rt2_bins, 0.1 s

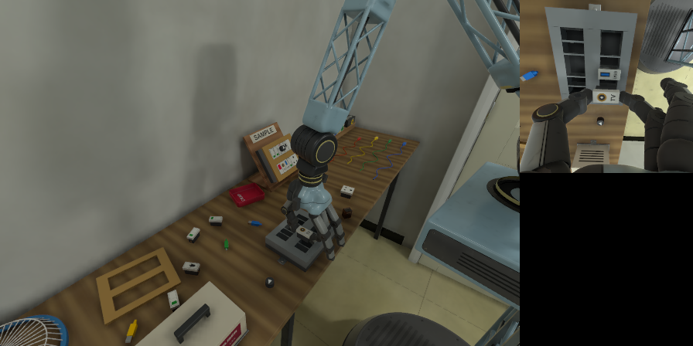R 430 263 900, 0 -1 -100, -98 -19 0, 41, tips 0 -34 176, 30 99 174, 0 30 178, -30 99 174. Camera 87 687 1431, 67 -52 -53, -62 -79 -2

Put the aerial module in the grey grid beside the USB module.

0 127 127 126 128 128 128 211 128 128 128 128 127 129 128 128 128 128 127 128
